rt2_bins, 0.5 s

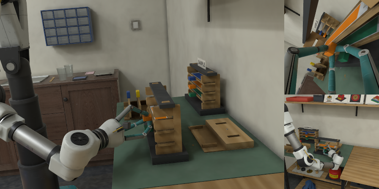R 521 -330 894, 68 73 -5, -3 -4 -100, 13, tips 0 -15 199, 9 7 201, -10 7 202. Base. Camera 476 -1205 1215, 4 97 -26, 99 -7 -8

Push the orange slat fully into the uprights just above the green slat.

0 129 128 128 128 128 128 231 128 98 137 141 151 135 116 149 135 128 128 128
